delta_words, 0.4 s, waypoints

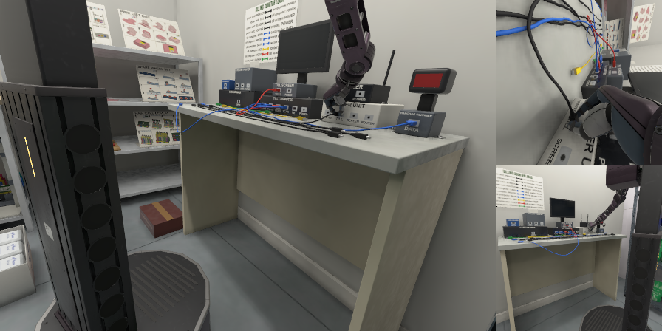R 298 49 765, 51 77 38, -61 1 79, 2, tips 15 29 104, 13 50 106, 5 38 53, -8 36 47, -18 35 43. Base. Camera 939, 2 31 95, 100 -6 0

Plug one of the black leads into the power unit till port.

R right 4 down 1 away 2 tipaway 0 open 7t499495500i500504499m500500500r500499501l501499501 B500500500
